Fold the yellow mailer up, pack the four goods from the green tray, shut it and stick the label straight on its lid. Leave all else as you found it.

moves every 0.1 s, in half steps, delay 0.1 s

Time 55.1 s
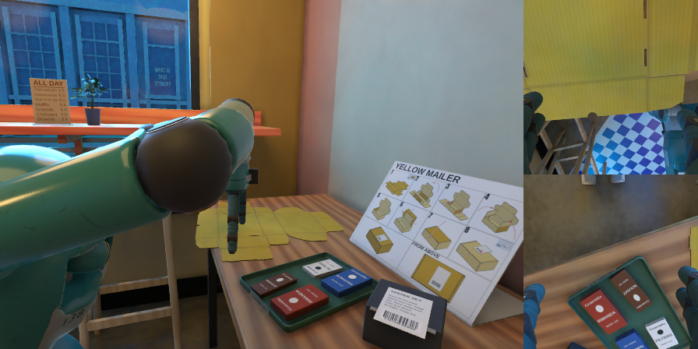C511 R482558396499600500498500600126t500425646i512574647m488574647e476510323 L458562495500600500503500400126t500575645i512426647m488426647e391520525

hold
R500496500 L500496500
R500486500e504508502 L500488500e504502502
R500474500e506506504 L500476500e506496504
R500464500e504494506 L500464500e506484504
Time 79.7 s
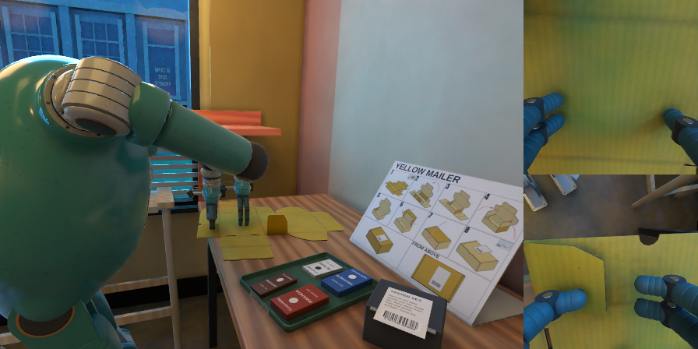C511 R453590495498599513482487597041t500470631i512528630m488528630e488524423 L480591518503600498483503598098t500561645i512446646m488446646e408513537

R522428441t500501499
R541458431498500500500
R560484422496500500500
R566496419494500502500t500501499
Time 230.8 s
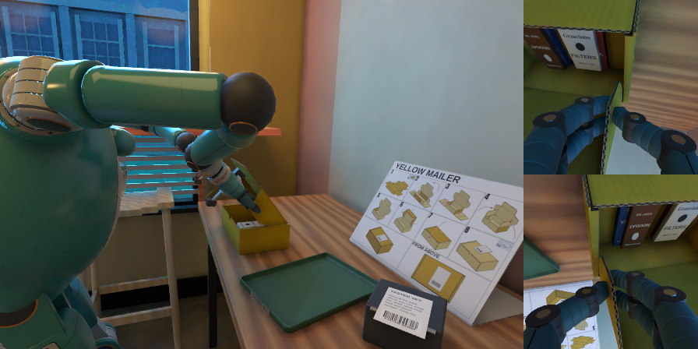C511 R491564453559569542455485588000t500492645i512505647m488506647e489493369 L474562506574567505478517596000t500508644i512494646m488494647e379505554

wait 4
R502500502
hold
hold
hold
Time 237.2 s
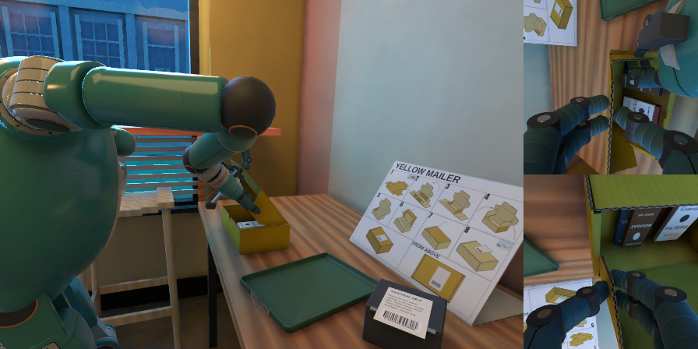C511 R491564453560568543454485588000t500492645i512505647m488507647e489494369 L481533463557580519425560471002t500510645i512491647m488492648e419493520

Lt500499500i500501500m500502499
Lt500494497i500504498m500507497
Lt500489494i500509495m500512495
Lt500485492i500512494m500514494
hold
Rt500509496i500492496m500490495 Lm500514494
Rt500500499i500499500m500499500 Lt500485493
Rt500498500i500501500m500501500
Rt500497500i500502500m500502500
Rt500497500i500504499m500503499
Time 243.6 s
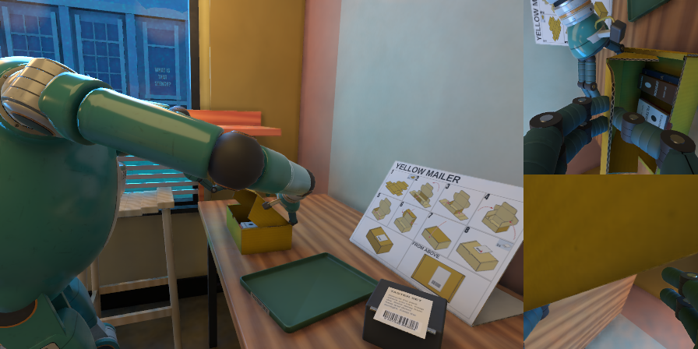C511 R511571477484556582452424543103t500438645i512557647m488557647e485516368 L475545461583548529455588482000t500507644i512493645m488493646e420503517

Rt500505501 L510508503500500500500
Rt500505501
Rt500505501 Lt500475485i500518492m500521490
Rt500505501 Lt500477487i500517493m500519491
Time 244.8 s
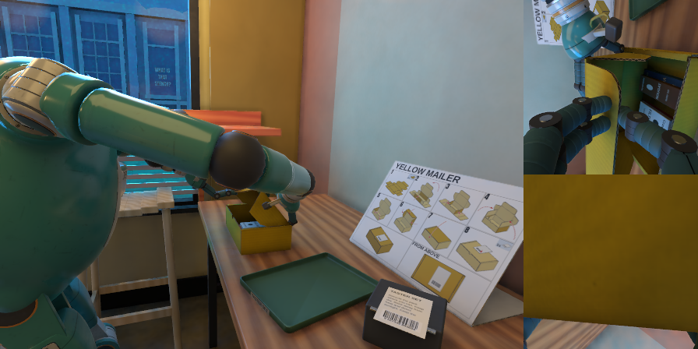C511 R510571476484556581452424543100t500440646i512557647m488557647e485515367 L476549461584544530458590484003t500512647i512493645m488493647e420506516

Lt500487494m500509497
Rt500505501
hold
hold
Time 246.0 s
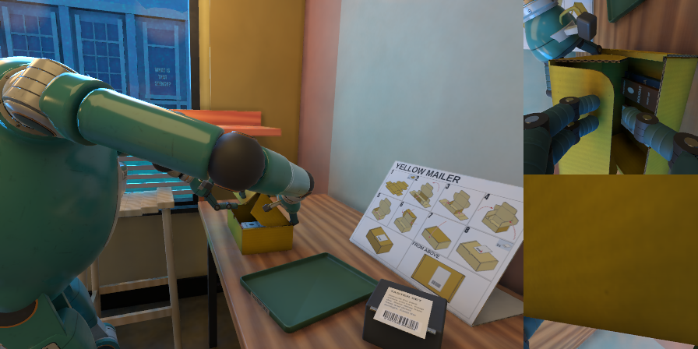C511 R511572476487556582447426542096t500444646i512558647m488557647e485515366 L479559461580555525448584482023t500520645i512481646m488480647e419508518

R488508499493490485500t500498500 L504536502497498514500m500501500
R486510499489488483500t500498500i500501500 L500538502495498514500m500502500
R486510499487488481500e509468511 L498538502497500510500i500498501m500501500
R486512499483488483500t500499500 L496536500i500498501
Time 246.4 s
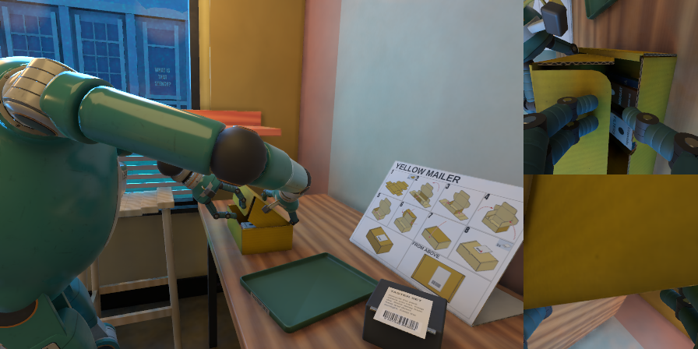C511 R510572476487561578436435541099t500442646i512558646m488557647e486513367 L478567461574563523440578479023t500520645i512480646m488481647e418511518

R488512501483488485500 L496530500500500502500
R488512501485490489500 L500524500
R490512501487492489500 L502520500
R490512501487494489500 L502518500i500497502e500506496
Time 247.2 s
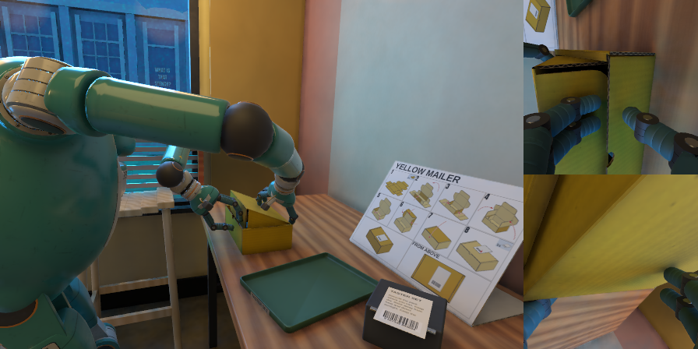C511 R508574476489573567425450543100t500441646i512559646m488557647e488504372 L477575461573564523439577480021t500520645i512482647m488483646e417516517

R494510500496496498500 L502496502500498502500t500502500i500493501m500494501
R494512504489490491500 L490484503495498512500i500492501m500493501
R491516507479484484500t500500499 L477472508492496525500i500492501m500493501
R491518507471484482500 L474464532490498531500i500493501
R494520506469486482500t500499500i500497501 L476462554487498535500i500495501e476450560
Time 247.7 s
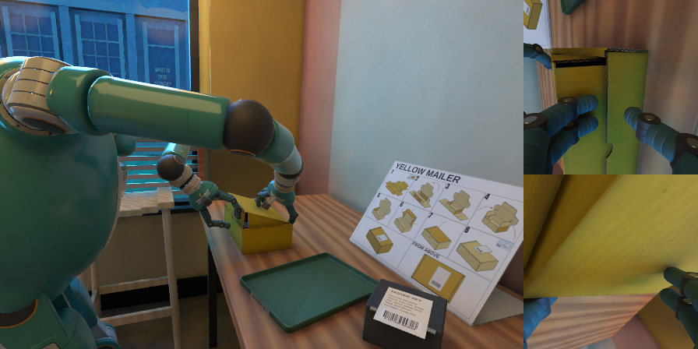C511 R507575477489580559419458542100t500441645i512559647m488557647e489500379 L473572462564574521430568476028t500522645i512477647m488478647e415511522

R496516506467490484500t500500501 L479460567487500535500i500499500m500500501e467444566
R498512506471492486500i500497500 L479462567489500535500i500503499m500502500
R502504500490494493500 L479466565489500535500i500504499m500503499
R502502494512494501500 L482470557490500531500i500504499
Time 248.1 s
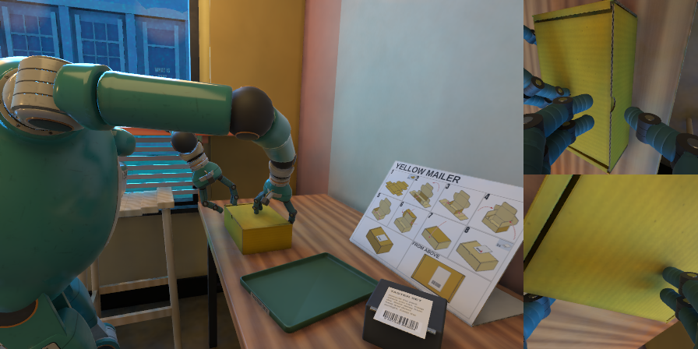C511 R506578478494590542413474543100t500441646i512559647m488557647e489496387 L468564474547587515418549471030t500522645i512475647m488477647e410503532

R505500490524496506500e503520456 L490482533493500520500
R507496492526496506500 L497492512
R504494494516498503500i500501500
R502496498
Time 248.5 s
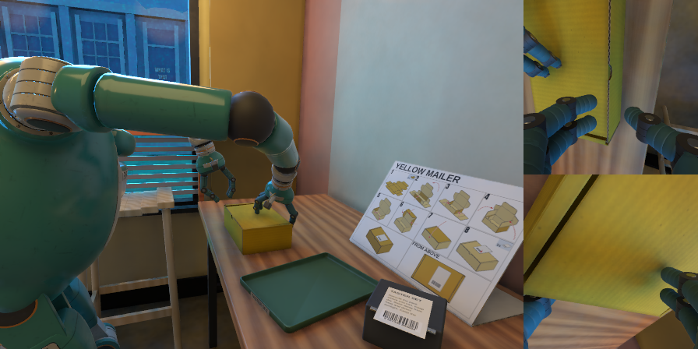C511 R507578476490584553413467536099t500441646i512557647m488557647e489500381 L465560482533594509411534469027t500522645i512479646m488479646e405498538

R500500502502500500500
hold
hold
R504470500t500504500i500496500m500496500 L502500506502516500500t500505500i500495500m500495500
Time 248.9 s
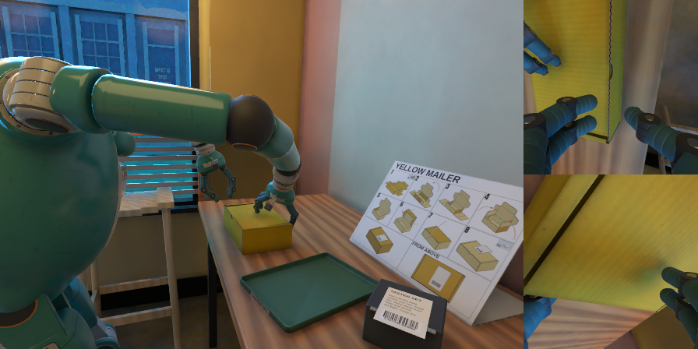C511 R507577476490582556413466535099t500441646i512558647m488557647e489501379 L465560482533594510411535469027t500522645i512479646m488479646e405498538

R507446492500502500500t500512500i500488500m500489500 L503498514504532500500t500513500i500487500m500487500
R515450457504510504500i500488500m500488500 L503496516502538502500t500521500i500479500m500480500
R522474419507516509500t500508500i500488500m500488500e494480415 L503498516502538502500t500525500i500475500m500475500
R528486396509520511500t500505500i500488500m500488500e487486399 L505496514504538500500t500525500i500474500m500474500
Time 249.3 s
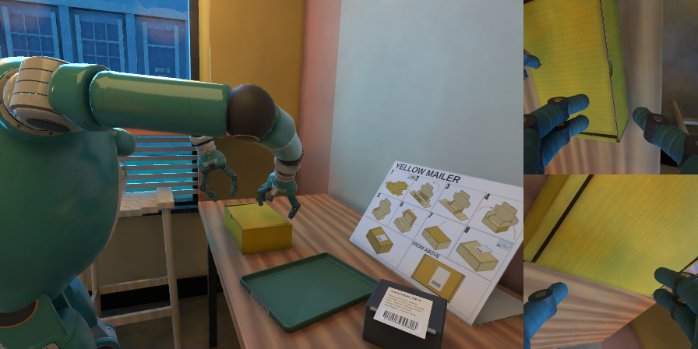C511 R509569470491581557415463538079t500451646i512547647m488547647e489495369 L466560484534594504407535490058t500538646i512464647m488464647e401496542

R526490392509522511500t500504500i500488500m500488500e480490394 L505496516504538500500m500482500
R524496391509522511500t500506500i500488500m500488500e473496398 L505498516502538502500
R526494392511522511500t500507500i500488500m500488500e467496403 L505496516502538502500
R528492390511524511500t500509500i500488500m500488500e461494409 L505492516504538500500i500499500
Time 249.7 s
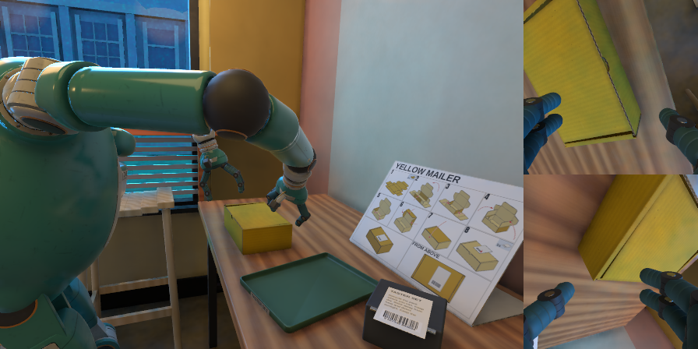C511 R515566447495576564425454549059t500457646i512533647m488533647e483493347 L467559488534594497408534518099t500558646i512442647m488443647e397494545

R526494390509524511500t500511500i500493500m500493500e458494417 L505496516504538500500
R526494392509522511500t500512500i500495500m500494500e457492425 L505498516504538502500
R526494392511522511500t500513500i500496500m500496500e457490433 L505498516502538502500
R528494392511524511500t500504499i500496499m500496499e456490439 L505496516502540502500
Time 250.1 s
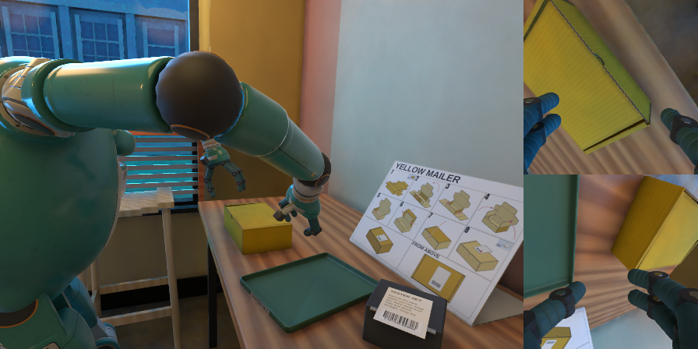C511 R521565424501571570439445557036t500470646i512524647m488523647e474492330 L468558491532594490416533544100t500559646i512442647m488442647e395493547

R526494392513526513500t500511496i500489497m500490497e456492445 L505494516504538500500
R524498391513530515500t500505498i500498499m500497499e456502449 L505498514504538500500
R526494396513532515500t500511497i500495498m500494498e455504453 L507494515504538500500
R525498400515532515500t500498501i500502501m500502501e457504459 L505496514504540500500
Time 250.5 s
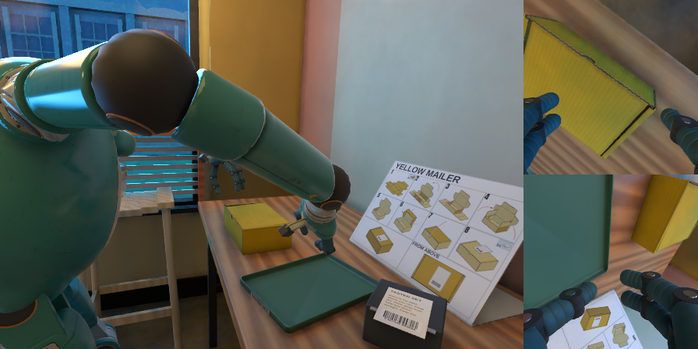C511 R527562401510565575457435562020t500480644i512517645m488517645e464491319 L469556494529594484432532567100t500559646i512442647m488442647e393492548

R523500403515532515500t500497502i500504502m500504502e462506465 L505500514502538498500
R521498411513532513500m500505502e462518465 L507498515502536496500
R518500417513530513500i500503501e462528467 L507500513502536496500
R520502417513530515500e462530471 L507498511502536494500
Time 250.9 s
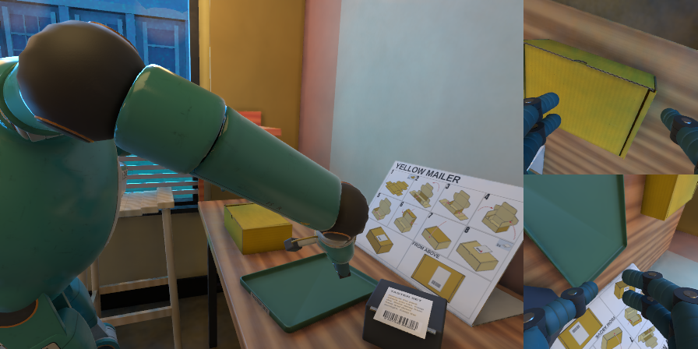C511 R532562381522559578479425563025t500478645i512520647m488520647e456494311 L470556497525594479454531583100t500559646i512442647m488442647e392492549

R520498417515532515500e464530473 L509496511503536492500
R520500415515534515500e464530475 L509498509503538490500
R520502415515534515500e467528480 L507504509503538490500
R522496417515532513500e471528484 L509498509503536488500
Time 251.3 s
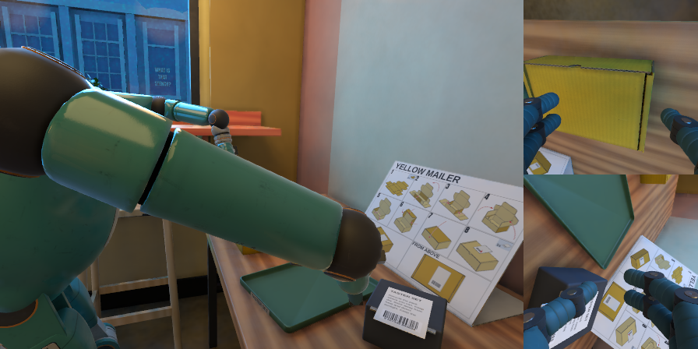C511 R536562363534554577503418557026t500478645i512521647m488520647e449500306 L472556499525593474480531593100t500559646i512442647m488442647e392494549

R520500417513532515500e471536486 L510502507501536488500
R524512426513532513500e477548492 L512498505501536484500
R524534440513530513500e488558503 L512504505499534484500
R526548474509520509500e503568516 L512502505499534484500
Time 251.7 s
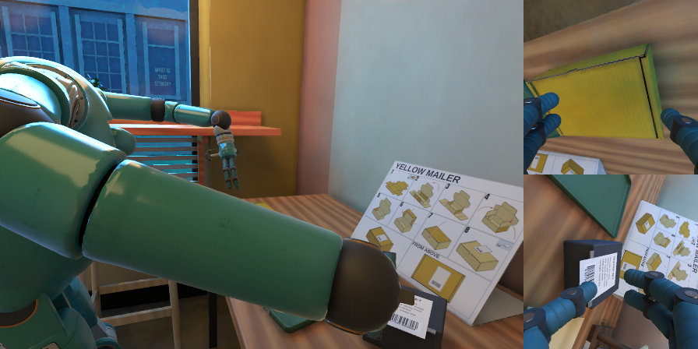C511 R541562348545551573521414547026t500478645i512521647m488520647e445506304 L474556500527592470505530595100t500559646i512442647m488442647e391495549

R524560506e512574529 L512500503499534484500
R515550517e512554525 L508506503499522488500
Re503520510
L500498500500502498500
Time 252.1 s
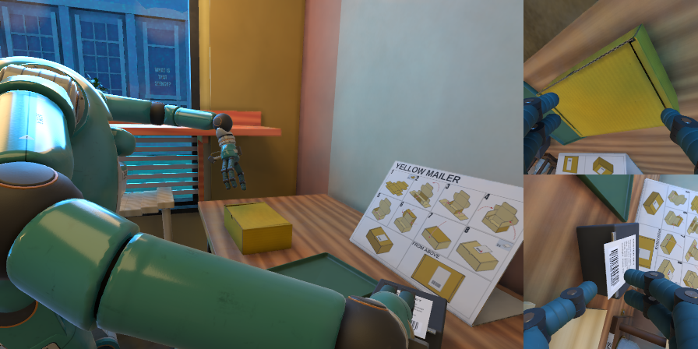C511 R545573345549550571528413541026t500478645i512521647m488521647e446520309 L476556501529588463529528591100t500559646i512442647m488442647e390498550

R498500500
L500502500
hold
R509508513
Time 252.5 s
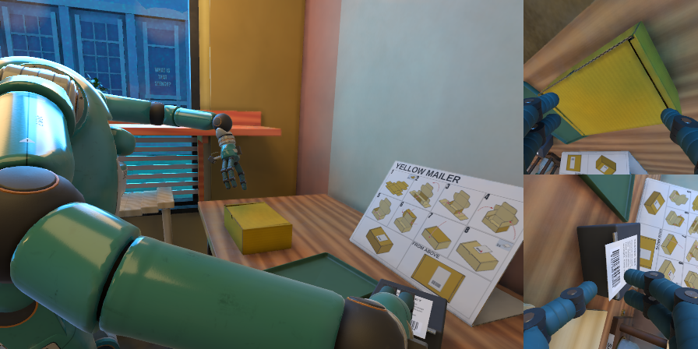C511 R545573346550550571528413541026t500478645i512521647m488521647e446521309 L476556501530588463530528591100t500559646i512442647m488442647e390498550

R520518530e518526521
R527524540498500502500e524530530
R527524538
R518512525
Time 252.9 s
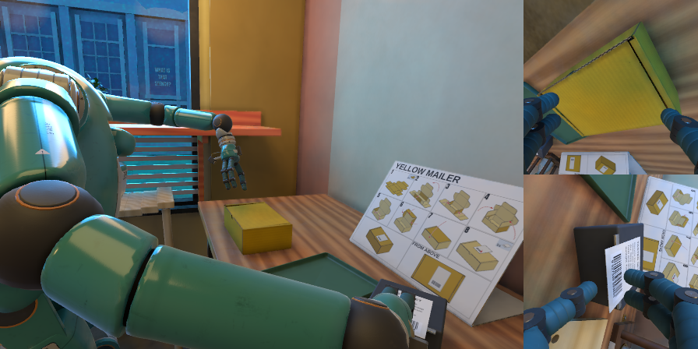C511 R550577352549550571529414542026t500478645i512521647m488521647e451526315 L477556501530588463530528591100t500559646i512442647m488442647e390498550

R505508510
hold
hold
hold
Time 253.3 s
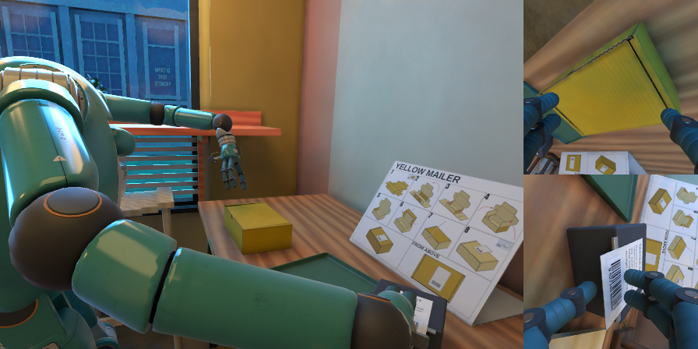C511 R551578354549551571529414542026t500478645i512521647m488521647e451526316 L477556501530588463530528591100t500559646i512442647m488442647e390498550

hold
R500500498
hold
R500500498
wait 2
Rt500502500i500497500m500497500
Rt500505500i500495500m500495500
Ri500495500m500495500
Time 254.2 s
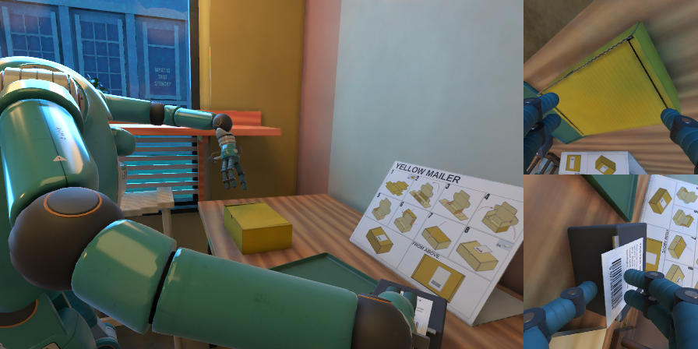C511 R551578354549551571529414542025t500478645i512520647m488520647e451526316 L477556501530588463530528591100t500559646i512442647m488442647e390498550

Rt500505500i500495500m500495500
Rt500505500i500495500m500495500
Rt500505500i500495500m500495500
Rt500505500i500494500m500494500
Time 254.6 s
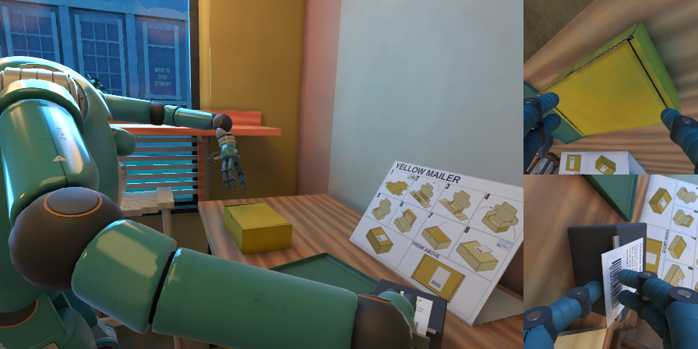C511 R551578354549551571529414542013t500484645i512514647m488514647e451526316 L477556501530588463530528591100t500559646i512442647m488442647e390498550

Rt500505500i500494500m500494500
Rt500505500i500494500m500494500
Rt500505500i500499499m500500499
Rt500502499i500497498m500496498
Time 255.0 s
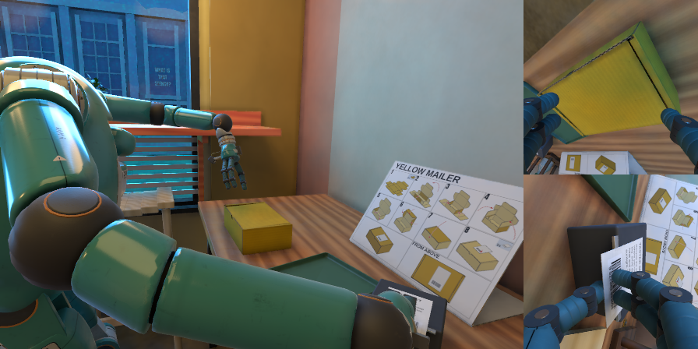C511 R551578354549551571529414542002t500490646i512509647m488509648e451526316 L476556501530588463530528591100t500559646i512442647m488442647e390498550

Rt500506497i500494497m500493497
Rt500509495i500490496m500489496
Rm500490496
hold
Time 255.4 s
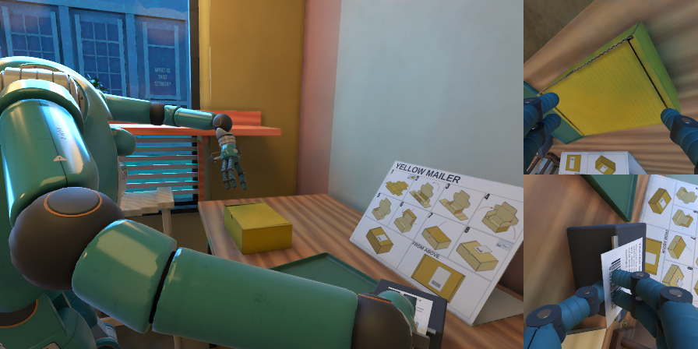C511 R551578354549551571529414542000t500492645i512508646m488508647e452526316 L477556501530588463530528591100t500559646i512442647m488442647e390498550

hold
R500488500 L506506502500512494500
R502470502 L510512503499526486500
R504448504494500504500 L510516503499532484500
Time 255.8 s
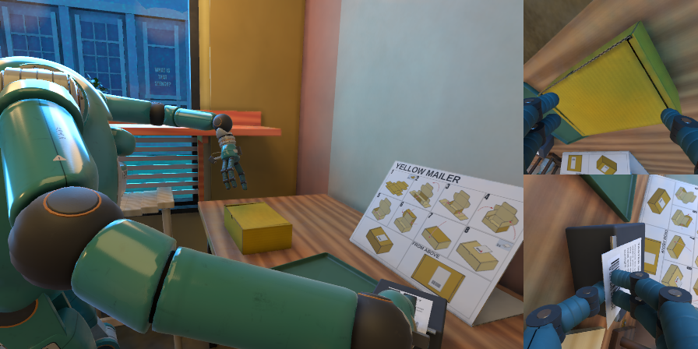C511 R551577354549550571529414541000t500492645i512507646m488507646e451526315 L477556501530588462534527590100t500559646i512442647m488442647e390499550

R502432504487502509500t500508496 L510514503499532484500
R502418504481502515500e512400477 L512514503499530484500
R501412510479504516500e519382485 L512516503497530484500
R492414529479506516500 L512516505497532484500
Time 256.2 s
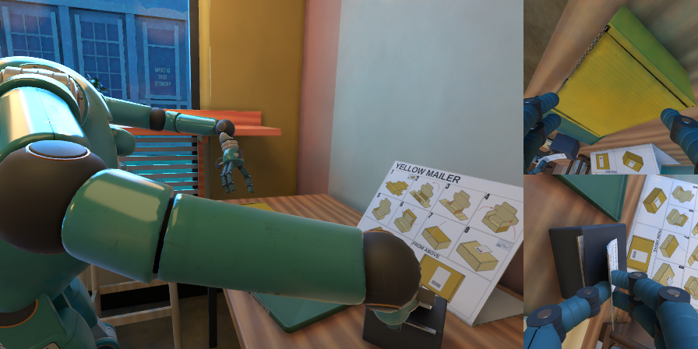C511 R552564355547559566534419548000t500493644i512506646m488506646e452512311 L479559502531584455556522580100t500559646i512442647m488442647e390505549

R478430551481508517500 L510518505499532484500
R465456570485510511500 L512516505499530482500
R456480583491510507500 L512516503499530482500
R451494589496512506500 L512516503499532484500
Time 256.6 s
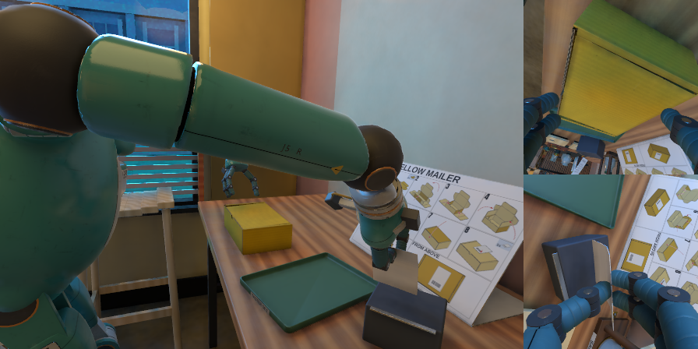C511 R548550365543573553545431557000t500493644i512506646m488506646e454488310 L482563503530580447575514564100t500559646i512442647m488442647e391510546

R453494591498512504500 L512518503499530484500
R451494593498510504500 L510528503499524488500
R449494595498510506500 L508538503501516492500
R451496593498512506500 L506536500500510494500
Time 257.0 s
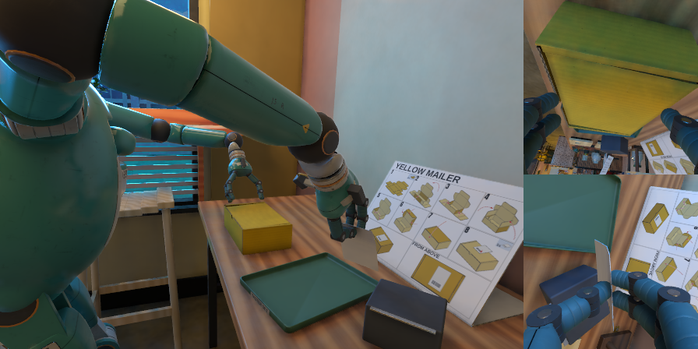C511 R537549384545576547552435555000t500493644i512506646m488506646e456479313 L484567504527576441588505547100t500559646i512442647m488442647e394516543

R451496591498514504500 L502532500e504512494
R451498593498514500500 L500520500
R453500593500512498500 L498520502
R455500595502512498500
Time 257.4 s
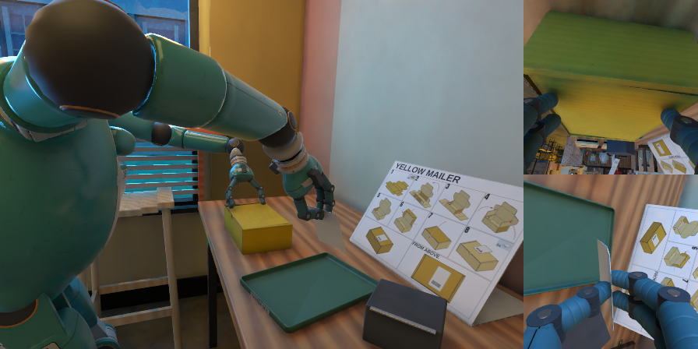C511 R526548403547578541558437552000t500493644i512506646m488506646e462489316 L485571504527575440590502543100t500559645i512441646m488442647e396518541

R453502597502512496500 Lt500501500
R453504599503514492500 Li500502501
R451506597505514490500
R451506597507514488500 Lt500502500i500503501
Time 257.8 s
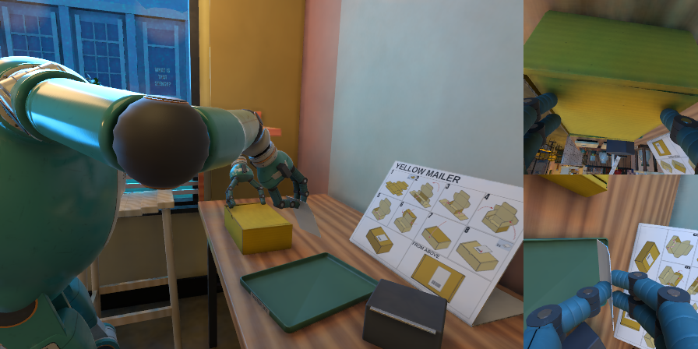C511 R516549424554575538560434545000t500493644i512506646m488506646e472507329 L485571504527575440590502543100t500558645i512440646m488442647e396518541

R451508599507514488500
R451508599507514488500
R451508599507512486500 Li500504501
R451508599507512486500e509548629 Lt500502500
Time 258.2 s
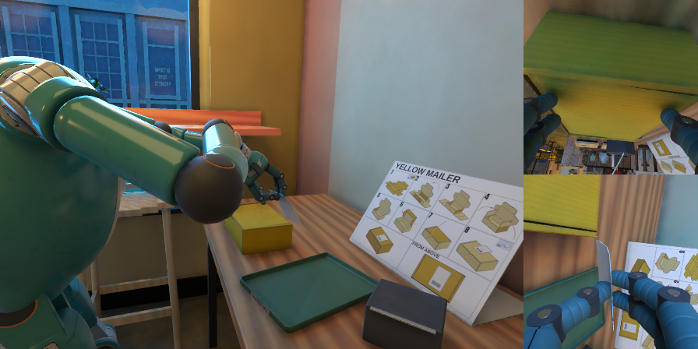C511 R503550447565568535558426534000t500493644i512506646m488506646e479527359 L485571504527575440590502543100t500558645i512441646m488442647e396518541

R451508599507514488500e500538632
R451508599507514488500e486532631 Lt500502500i500504501
R451508597505514488500e477526627
R455508589505512488500e472518614
